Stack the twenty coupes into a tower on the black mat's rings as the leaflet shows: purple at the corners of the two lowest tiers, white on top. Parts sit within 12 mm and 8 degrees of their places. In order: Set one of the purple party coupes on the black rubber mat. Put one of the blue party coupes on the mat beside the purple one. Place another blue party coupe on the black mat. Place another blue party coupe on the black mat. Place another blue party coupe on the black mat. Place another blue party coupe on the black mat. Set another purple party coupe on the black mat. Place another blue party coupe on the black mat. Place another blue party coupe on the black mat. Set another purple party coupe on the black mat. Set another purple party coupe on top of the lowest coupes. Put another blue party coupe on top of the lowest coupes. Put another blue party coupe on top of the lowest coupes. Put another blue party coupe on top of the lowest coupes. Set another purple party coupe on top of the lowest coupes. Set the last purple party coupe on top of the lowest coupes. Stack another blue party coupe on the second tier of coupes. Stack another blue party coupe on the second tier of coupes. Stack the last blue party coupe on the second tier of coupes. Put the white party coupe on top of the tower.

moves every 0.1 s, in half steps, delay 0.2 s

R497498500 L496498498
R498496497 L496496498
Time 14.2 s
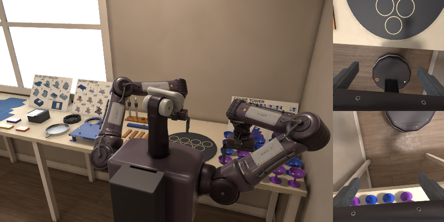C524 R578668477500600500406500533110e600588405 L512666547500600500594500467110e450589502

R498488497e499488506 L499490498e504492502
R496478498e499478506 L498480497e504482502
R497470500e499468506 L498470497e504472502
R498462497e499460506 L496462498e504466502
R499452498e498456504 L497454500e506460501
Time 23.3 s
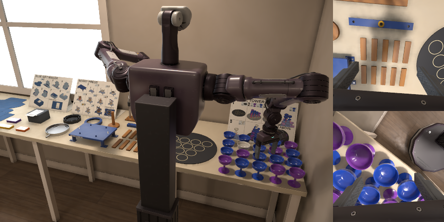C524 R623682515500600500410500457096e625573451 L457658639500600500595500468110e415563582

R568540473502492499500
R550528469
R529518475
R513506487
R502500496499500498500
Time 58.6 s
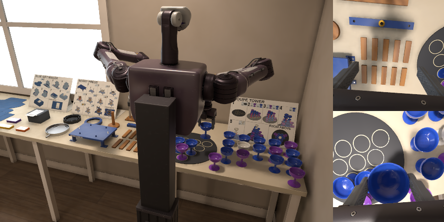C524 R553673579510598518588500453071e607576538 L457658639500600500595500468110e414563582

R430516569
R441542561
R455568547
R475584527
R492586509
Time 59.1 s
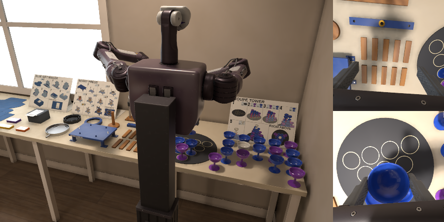C524 R536680597510598518588500452071e590580550 L456658639500600500595500468110e414563582

R503568500
R505546496
R502522496
hold
R502498496
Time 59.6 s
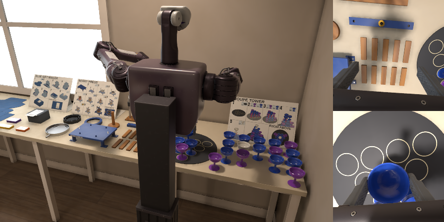C524 R533698600510598519588500452071e582592553 L457658638500600500595500468110e414563582

hold
hold
hold
R503498498
R505498496
R503498498
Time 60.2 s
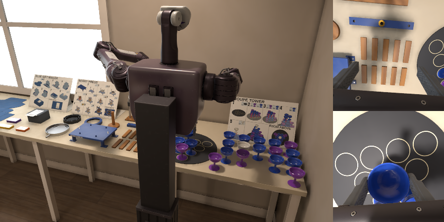C524 R533698600510598519588500453071e582593553 L457658638500600500595500468110e414563582

hold
hold
hold
R499510486
R494522476
R494524479
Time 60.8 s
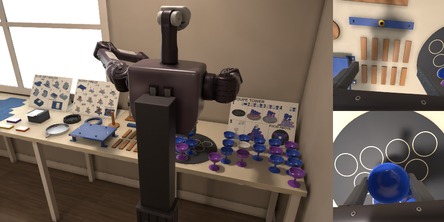C524 R534698600510598519588500453071e582593553 L457658638500600500595500468110e414563582

R497518490500500500510
R501510494500500500508
hold
hold
hold
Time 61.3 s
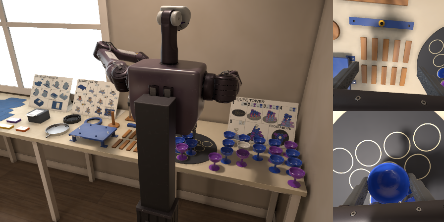C524 R533704596510598519588500452071e581596553 L457658638500600500595500468110e414563582

hold
hold
hold
hold
hold
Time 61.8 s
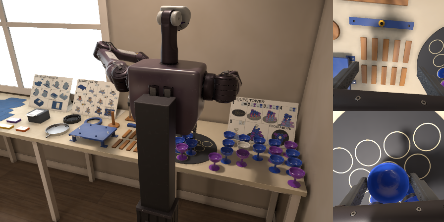C524 R533704596510598519588500452079e581596553 L457658638500600500595500468110e414563582

R500482497
R504464495
R520452487
R541450478500498500516
R564464466500492500500
R584480455500484500500
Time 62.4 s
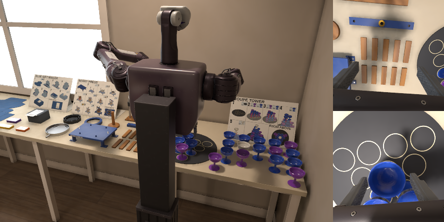C524 R534697595510598519588500453079e585592552 L457658639500600500595500468110e414563582

R592492452498478501500
R589498452498476501500
R588500450500474500500
R589500452500474500500
R589502452500474500500
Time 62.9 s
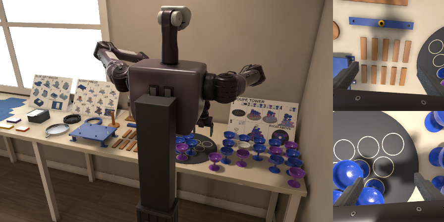C524 R556692584506598519594500467095e607585539 L457658638500600500595500468110e414563582

R589502452500474500500e562500407
R591502450500474500500e556506399
R591502450500474500500e547512393
R589502452500474500500e536510396
R589502452500474500500e524508400
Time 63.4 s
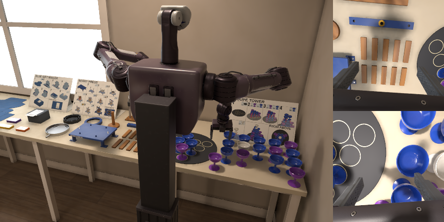C524 R581692571501598521600500492095e626583513 L457658638500600500595500468110e414563582

R589502452500474500500e516502409
R591502450499474498500e507500421
R587500453502474499500e501502426
R587502453500474500500e497506434
R589502452500474500500e495504448
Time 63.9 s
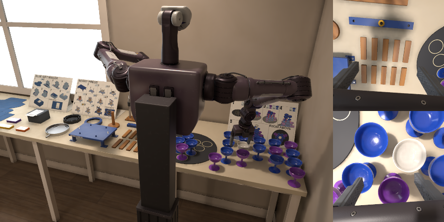C524 R609693557496598520598500520095e632584480 L457658638500600500595500468110e414563582

R588502450500474500500
R589500452500474500500
R587500453499474498500
R581502455500480497500
R573502457500486500500
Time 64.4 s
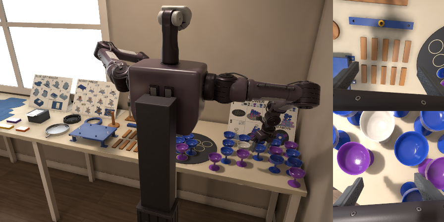C524 R632694545490598519591501541095e631585469 L457658638500600500595500468110e414563582

R556500467500492500500
R535498480
R515498491
hold
hold
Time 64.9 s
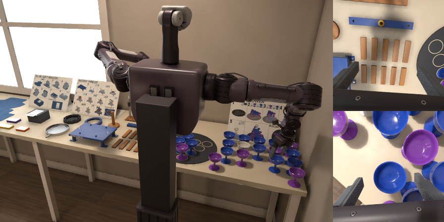C524 R650694535489598518586500552095e630585466 L457658638500600500595500468110e414563582

hold
R499498498
R499506498
R496520501
R494534502
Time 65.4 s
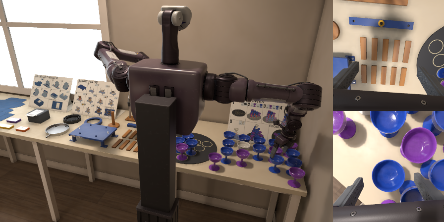C524 R651695535489598518586500552095e630585466 L457658638500600500595500468110e414563582

R494540502
R496536498500500500470
R497524500
R497512500
hold
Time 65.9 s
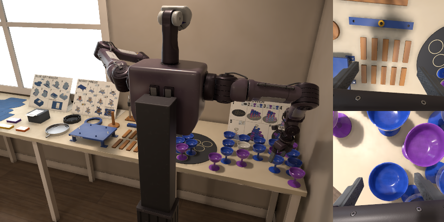C524 R650704536489598517586501552095e631587471 L457658638500600500595500468110e414563582

R498498497
hold
hold
R499498498500500500492
hold
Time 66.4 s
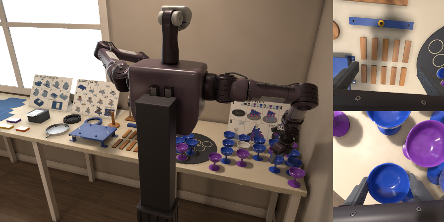C524 R650705536489598518586501552072e631587473 L457658638500600500595500468110e414563582

hold
hold
R497498500
R494496499
R493496500
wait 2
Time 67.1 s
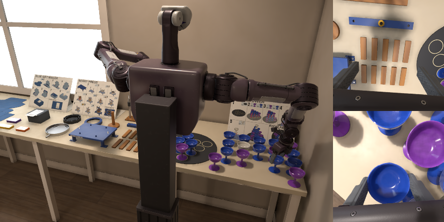C524 R649705536489598518586501552071e631587472 L457658638500600500595500468110e414563582

hold
R499480498
R499460498
R496440498
R490422500
R475412510
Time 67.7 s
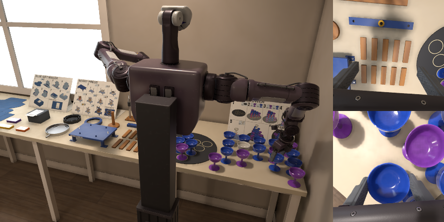C524 R649701536489598518586500552071e631586470 L457658638500600500595500468110e414563582

R456414519
R433432531
R418454541
R409474545500498500500
R404488546
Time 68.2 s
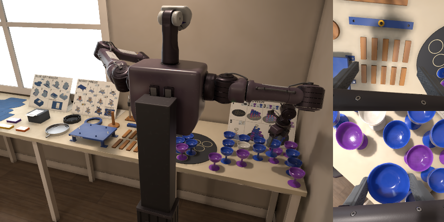C524 R638679541489598518586500552071e629584462 L457658638500600500595500468110e415563582

R401494546500500500500
R403494544e512494561 Le504500502
R403492544e510490568
R404492546e506492576
R405496543e502496584
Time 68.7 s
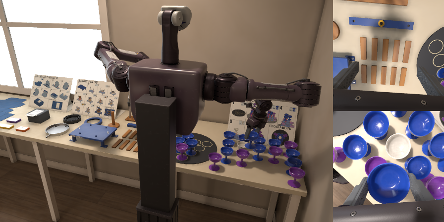C524 R612676555489598517585500552071e632582475 L457658638500600500595500468110e414563582

R404494546e496498589
R404492546e489494597
R405492543
R406494545
R405494543
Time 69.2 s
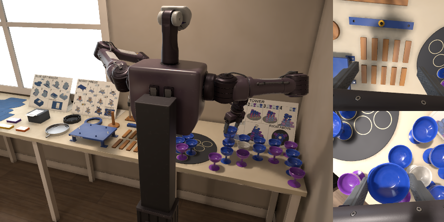C524 R587675567489598517585500552071e631581495 L457658638500600500595500468110e414563582

R406494545
R406494545
R405494543
R406492545e437498589
R407492544
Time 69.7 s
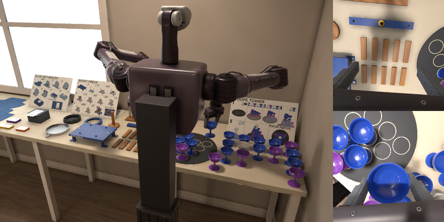C524 R561674580489598517585500552071e621582522 L457658638500600500595500468110e414563582

R407492544
R407494544
R407498544
R409506542
R415520540
